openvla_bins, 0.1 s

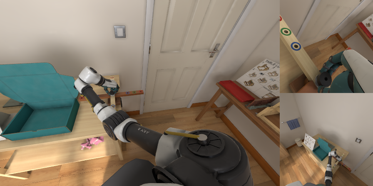R -198 -5 730, -4 71 70, 81 -39 44, 25, tips 14 26 124, 25 65 125, 7 67 125, -10 43 56, -22 42 51. Base. Head -40 42. Camera 622, 4 -71 -70

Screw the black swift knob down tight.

128 128 128 128 128 128 28 129 127 128 128 128 128 128 129 128 128 128 128 128 128 128 128 128 128 128 128
